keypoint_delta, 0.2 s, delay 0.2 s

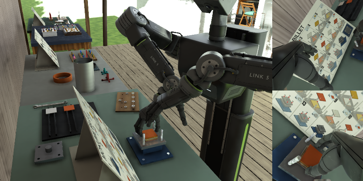R 48 540 788, 0 100 0, -93 0 -37, 56, tips 13 5 105, 20 73 106, 5 74 105, -8 34 55, -18 33 50. L 88 376 598, 0 100 0, 99 0 -13, 81, tips 13 10 103, 18 -89 104, 3 -90 105, -11 -90 102, -24 -88 86. Base. Camera 619, 0 42 91, 100 0 0

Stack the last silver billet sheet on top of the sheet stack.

R453454527504500501496500499t500500500i500499500m500500500r500500500l500500500 L500500500500500500500500500 B500500500
